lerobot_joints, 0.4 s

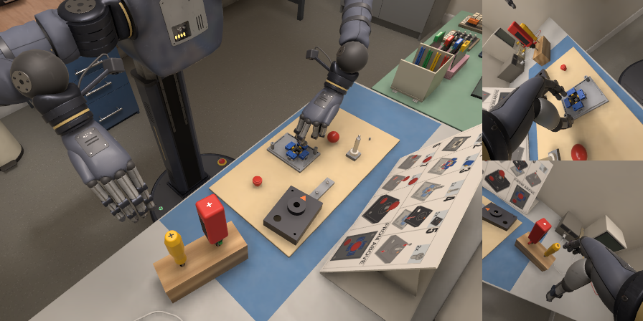R joints 81 95 -64 130 -100 72 -143, 419 -380 1111, 0 0 -100, 100 0 0, 96, tips 15 -12 123, 21 106 124, 4 106 125, -13 107 122, -28 104 102. L joints 85 45 -103 102 111 -45 -46, 474 92 929, -1 -3 -100, -1 100 -3, 46, tips 15 -16 125, 24 -77 125, 6 -76 125, -10 -40 66, -21 -39 59. Torso joints 726. Base. Camera 819 -462 1585, -48 42 -77, 70 71 -5
{"right_j1.pos": 81.1, "right_j2.pos": 95.5, "right_j3.pos": -64.4, "right_j4.pos": 129.7, "right_j5.pos": -100.1, "right_j6.pos": 72.0, "right_j7.pos": -143.2, "right_grip.pos": 100, "right_thumb_x.pos": 15.0, "right_thumb_y.pos": -12.0, "right_thumb_z.pos": 123.1, "right_index_x.pos": 21.1, "right_index_y.pos": 105.7, "right_index_z.pos": 124.2, "right_middle_x.pos": 4.0, "right_middle_y.pos": 106.3, "right_middle_z.pos": 125.3, "right_ring_x.pos": -12.5, "right_ring_y.pos": 106.7, "right_ring_z.pos": 121.6, "right_little_x.pos": -28.1, "right_little_y.pos": 104.4, "right_little_z.pos": 102.2, "left_j1.pos": 85.4, "left_j2.pos": 45.4, "left_j3.pos": -102.6, "left_j4.pos": 102.4, "left_j5.pos": 111.3, "left_j6.pos": -44.6, "left_j7.pos": -45.9, "left_grip.pos": 48, "left_thumb_x.pos": 14.8, "left_thumb_y.pos": -15.6, "left_thumb_z.pos": 124.5, "left_index_x.pos": 23.8, "left_index_y.pos": -76.7, "left_index_z.pos": 125.4, "left_middle_x.pos": 6.3, "left_middle_y.pos": -75.9, "left_middle_z.pos": 125.4, "left_ring_x.pos": -9.6, "left_ring_y.pos": -40.1, "left_ring_z.pos": 65.7, "left_little_x.pos": -21.0, "left_little_y.pos": -39.4, "left_little_z.pos": 59.3, "t1.pos": 725.7, "forward.pos": 0.0, "left.pos": 0.0, "turn_left.pos": 0.0}

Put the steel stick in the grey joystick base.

{"right_j1.pos": 81.5, "right_j2.pos": 95.5, "right_j3.pos": -64.9, "right_j4.pos": 129.8, "right_j5.pos": -100.2, "right_j6.pos": 72.0, "right_j7.pos": -143.2, "right_grip.pos": 100, "right_thumb_x.pos": 14.9, "right_thumb_y.pos": -12.0, "right_thumb_z.pos": 123.1, "right_index_x.pos": 21.1, "right_index_y.pos": 105.6, "right_index_z.pos": 124.3, "right_middle_x.pos": 3.9, "right_middle_y.pos": 106.3, "right_middle_z.pos": 125.3, "right_ring_x.pos": -12.6, "right_ring_y.pos": 106.7, "right_ring_z.pos": 121.6, "right_little_x.pos": -28.2, "right_little_y.pos": 104.3, "right_little_z.pos": 102.2, "left_j1.pos": 85.8, "left_j2.pos": 46.0, "left_j3.pos": -99.8, "left_j4.pos": 96.0, "left_j5.pos": 116.9, "left_j6.pos": -49.8, "left_j7.pos": -53.3, "left_grip.pos": 32, "left_thumb_x.pos": 14.8, "left_thumb_y.pos": -24.6, "left_thumb_z.pos": 124.5, "left_index_x.pos": 23.8, "left_index_y.pos": -67.1, "left_index_z.pos": 125.0, "left_middle_x.pos": 6.5, "left_middle_y.pos": -66.5, "left_middle_z.pos": 124.9, "left_ring_x.pos": -9.6, "left_ring_y.pos": -40.1, "left_ring_z.pos": 65.3, "left_little_x.pos": -20.8, "left_little_y.pos": -39.4, "left_little_z.pos": 59.5, "t1.pos": 726.5, "forward.pos": -0.1, "left.pos": 0.0, "turn_left.pos": 0.0}
